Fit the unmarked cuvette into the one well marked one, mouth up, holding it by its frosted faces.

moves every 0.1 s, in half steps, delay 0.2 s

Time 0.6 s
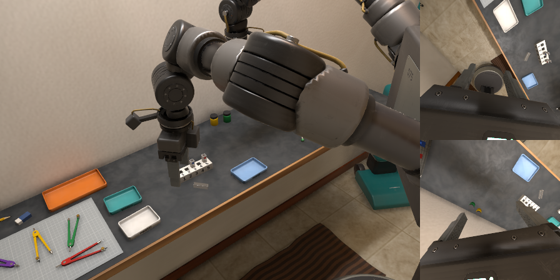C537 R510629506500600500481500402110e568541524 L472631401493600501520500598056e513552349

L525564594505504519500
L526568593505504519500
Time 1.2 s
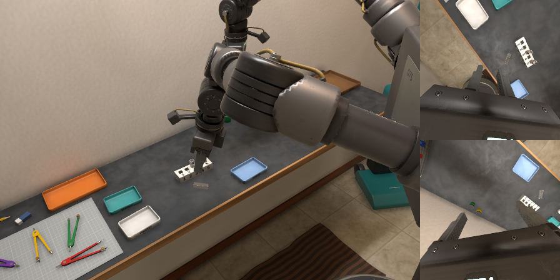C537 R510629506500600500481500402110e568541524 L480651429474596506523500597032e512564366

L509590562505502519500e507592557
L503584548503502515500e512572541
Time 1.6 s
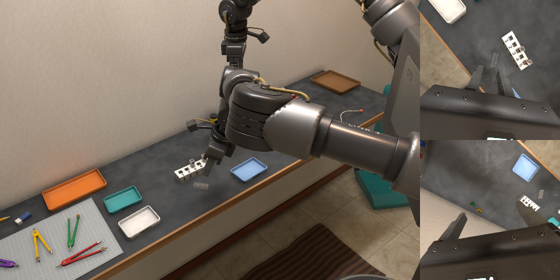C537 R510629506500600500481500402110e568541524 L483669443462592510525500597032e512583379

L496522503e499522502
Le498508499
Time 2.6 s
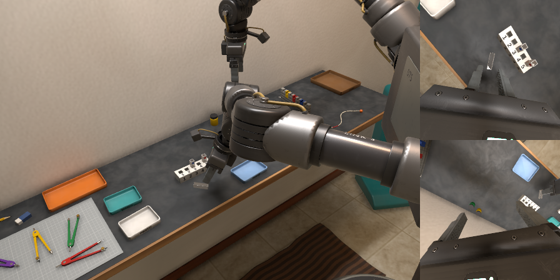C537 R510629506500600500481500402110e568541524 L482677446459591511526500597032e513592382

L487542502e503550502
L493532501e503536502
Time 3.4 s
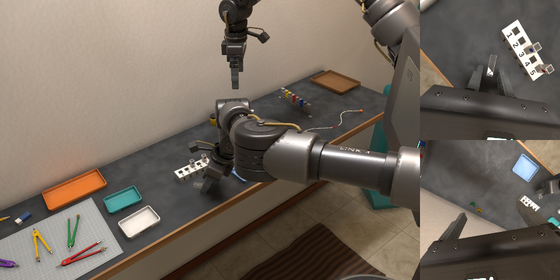C537 R510629506500600500481500402110e568541524 L480687447459591511526500597032e514604383

hold
hold
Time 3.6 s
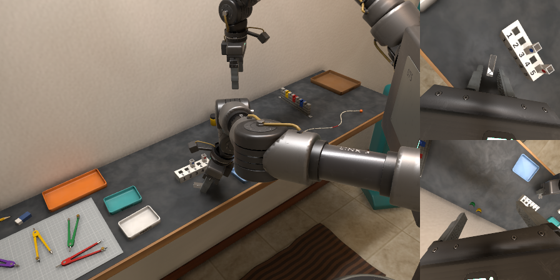C537 R510629506500600500481500402110e568541524 L480687447459591511526500597029e514604383

hold
hold
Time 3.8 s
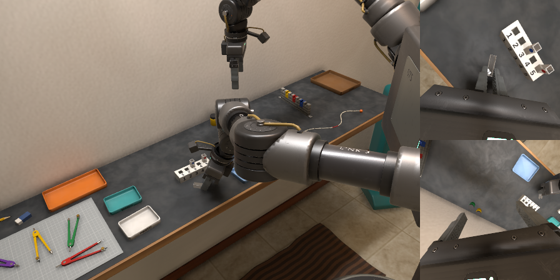C537 R510629506500600500481500402110e568541524 L480687447459591511526500597012e514604383

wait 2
R500500500500500500460 L502472501
R500500500500500500460 L503440502503502499500
R501498498500500500460 L509408505513514493500
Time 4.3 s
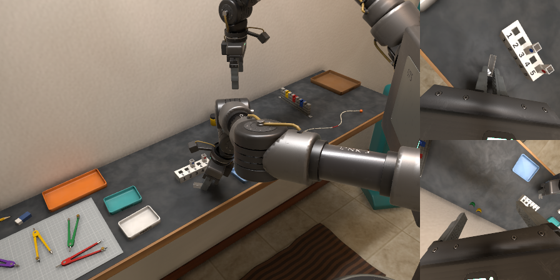C537 R510629506500600500481500402110e568541524 L480687447459591511526500597012e514604383

R501498498500500500460 L516390509526528487500e460440416
R501498498500500500460 L518380512535538483500e459446392
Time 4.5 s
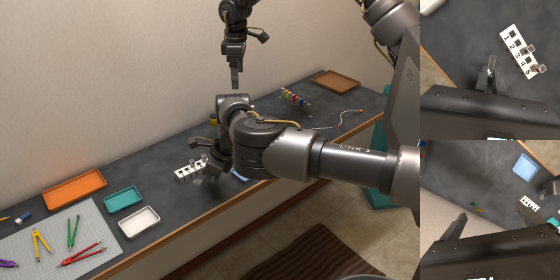C537 R510630507500600500481500402100e568541524 L480682447459591512526499596012e513601382

R499500497500500500461 L523378515540542481500e466458389
L530384517543544481500e474476391
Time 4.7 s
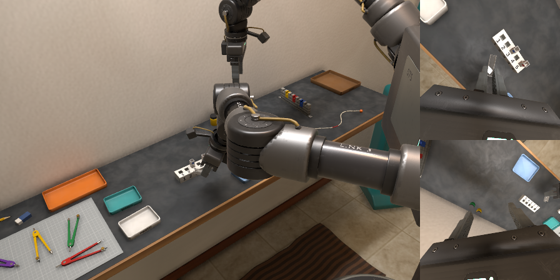C537 R510629507500600500481500402072e568541524 L481671448464591522534491594012e509595374

L533388519544546479500
L535394520544548479500
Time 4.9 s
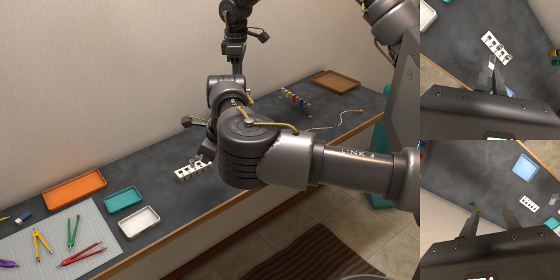C537 R510629506500600500481500402043e568541524 L483659450474589538546477586012e505590364

L535398520544546479500
L536404518543546481500
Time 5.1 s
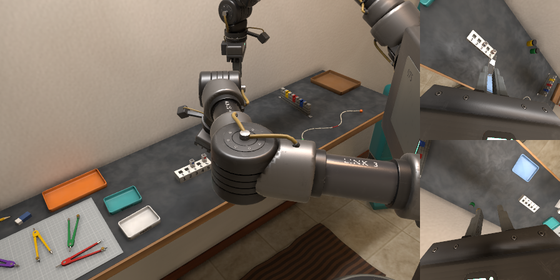C537 R510630506500600500481500402033e568542524 L487648451487584553556462574012e503589354

L536408518543546481500
L538416519543546481500
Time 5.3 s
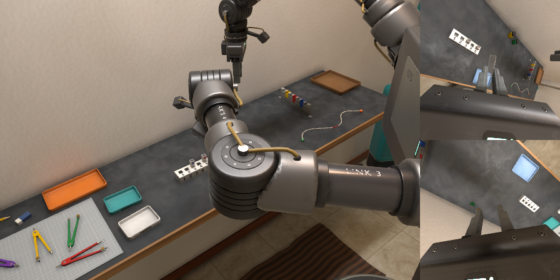C537 R510629506500600500481500402033e568541524 L490638453502575566563448558012e503590348

L537422521544546479500
L538430521541544480500
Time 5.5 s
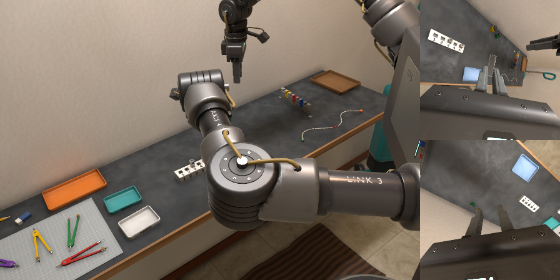C537 R510629506500600500481500402033e568541524 L494629455517565574567437540012e502591345

L538442521539540480500
L534462521531532485500
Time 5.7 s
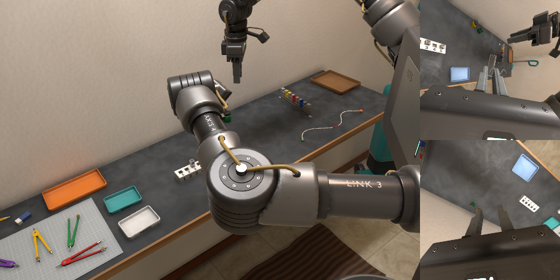C537 R510629506500600500481500402033e568542524 L498619457537549579566426514012e502594346

L528478520522524489500
L516490513512512495500
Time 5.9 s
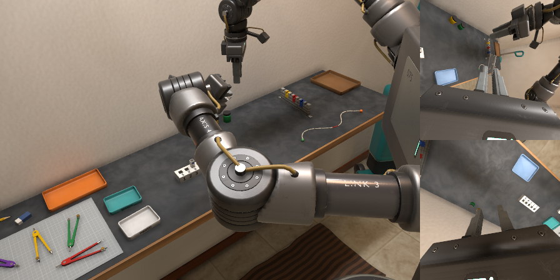C537 R510629506500600500481500402033e568541524 L501615459548539579563422500012e502595348

hold
hold
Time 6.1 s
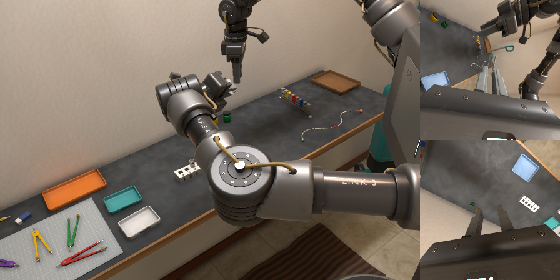C537 R510629506500600500481500402033e568542524 L504612461556530577559420488012e503596352

hold
hold
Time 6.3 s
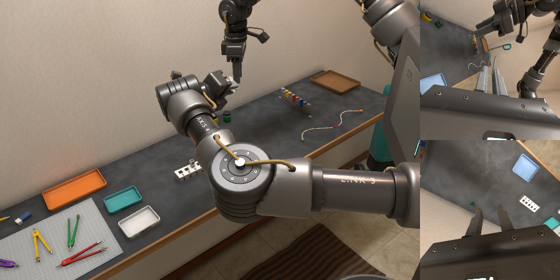C537 R510630506500600500481500402033e568542524 L505612462558528577559420486012e503597353

hold
R501498503
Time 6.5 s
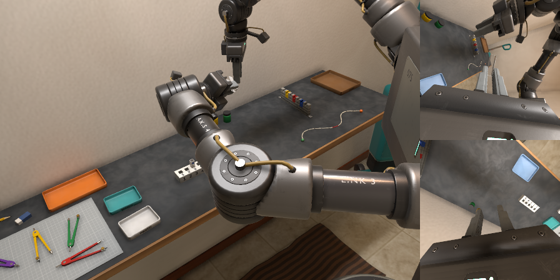C537 R510629506500600500481500402033e568541524 L505612461558528577559420486012e503597353

R502496505499496502500
R502492513500490504500
R503490523499486506500e523490513 L502500501
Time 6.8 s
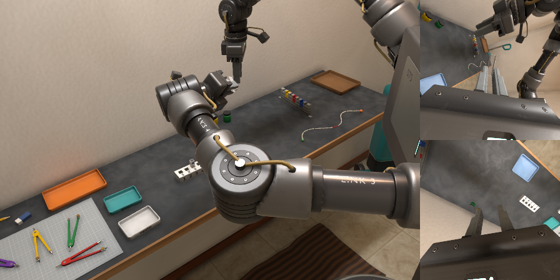C537 R510629507500600500481500402033e568541524 L505612461558528577559420486012e503597353

R506486531498482508500e531486518 L502500501
R508484539497476510500e541486521
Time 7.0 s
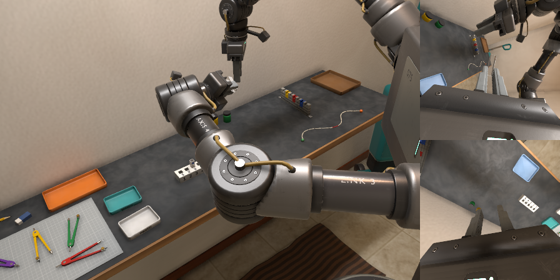C537 R510629507499600500484499401033e570541525 L505612461558528577559420486012e503597353

R511482543497470514500e550488526
R510480547496466516500e559490530
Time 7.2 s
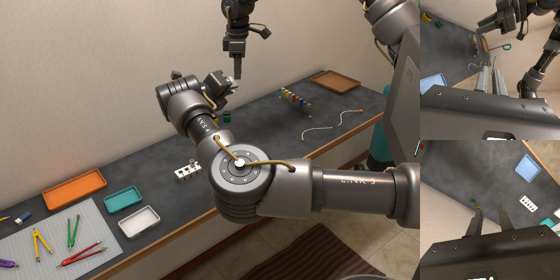C537 R511627511495600498492498400033e575539527 L505612461557528577559420486012e503597353

R514478549496462519500e565490532
R516480553497458521500e571494533
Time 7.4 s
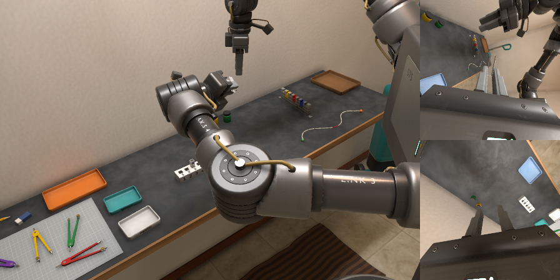C537 R512626515492600497501497400033e578539529 L505612461557528577559420486012e503597353

R519480552498454524500e578500537
R524480552499450527500e583506540
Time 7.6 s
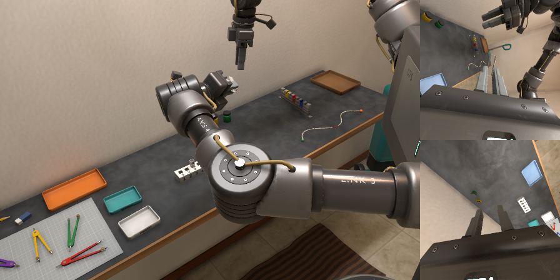C537 R513624520487599494514496401033e584538532 L505612461557528577559420486012e503597353

R526484549499446531500e588510540
R526488544501442535500e589518538
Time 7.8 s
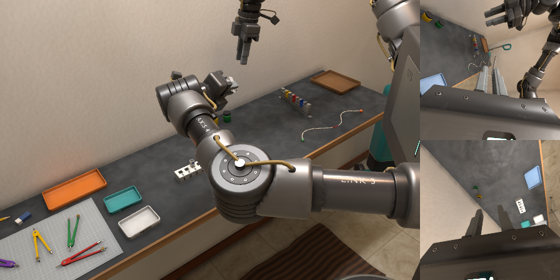C537 R515621526478597490534498406033e596538537 L505612461557528577559420486012e503597353

R525492537504440539500e589528538
R524496527505438544500e589538538
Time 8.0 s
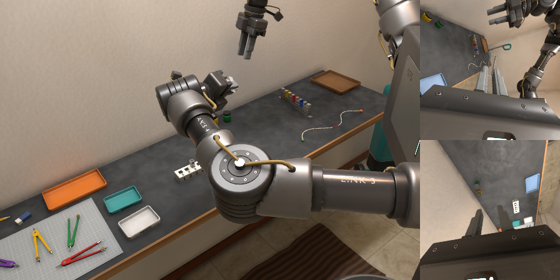C537 R517620530472595486547500412033e600538539 L505612461557528577559420486012e503597353

R520498518509438549500e587546537
R516500509511438554500e581556536
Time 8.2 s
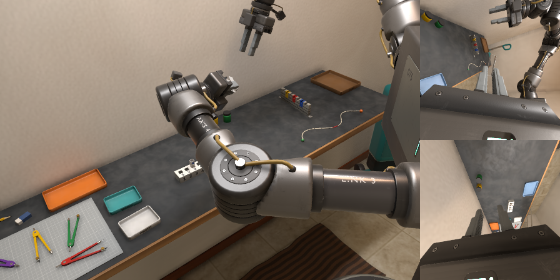C537 R521619535461589478567511427033e614543545 L505612462557528577559420486012e503597353

R513502498513438558500e574566535
R509504489514440561500e567574533
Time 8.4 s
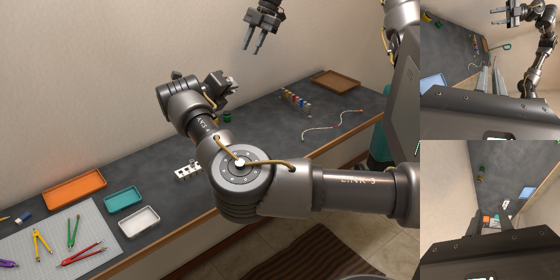C537 R522619536454584473576522439033e618545546 L505612461557528577559420486012e503597353

R505506480514444565500e558586532
R501508473513448567500e549600532
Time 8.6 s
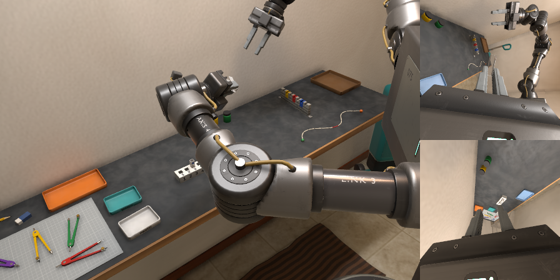C537 R524619536444576465581540458033e626552550 L505612461557529577559420486012e503597353

R494510465510452568500e535612531
R489512455508456564500e515616527
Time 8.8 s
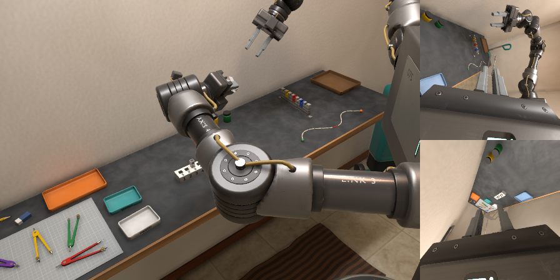C537 R524620534435561455574564480033e634565555 L505612461557529577559420486012e503597353

R481510444506460563500e497614521
R475506431508462564500e481612517
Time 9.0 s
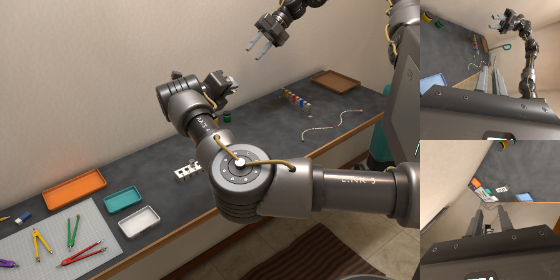C537 R524620531431551448563577491033e636571556 L505612461557529577559420486012e503597353

R470500423508466564500
R469492416509468562500
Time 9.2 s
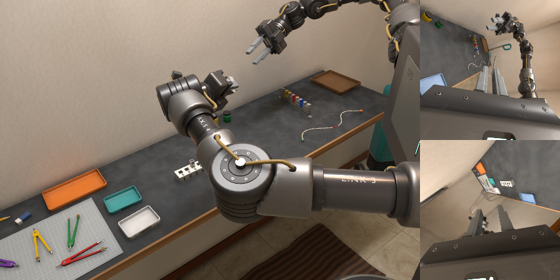C537 R522622526430537439546589501033e636582558 L505612462557529577559420486012e503597353

R471488413508470559500e445578504
R472482411507472557500e443562500
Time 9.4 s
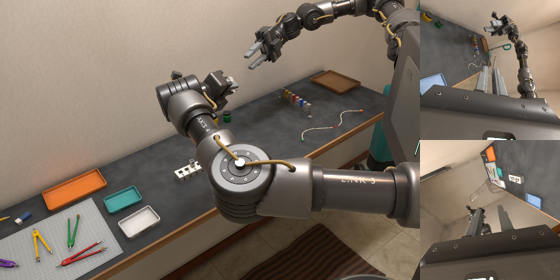C537 R519622518431523432525597508033e633592560 L505612462557529577559420486012e503597353

R474478412508474555500e437550497
R479478415508478551500e435544493
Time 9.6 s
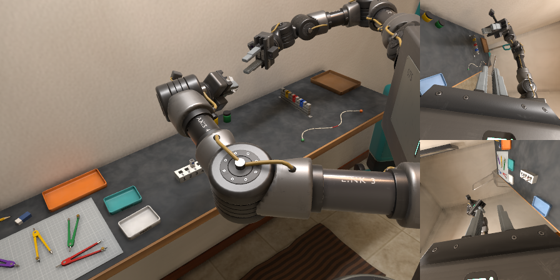C537 R516621510435512425503599512033e628601560 L505612462557529577559420486012e503597353

R484478422507480545500e442534493
R489478430505482540500e445524492
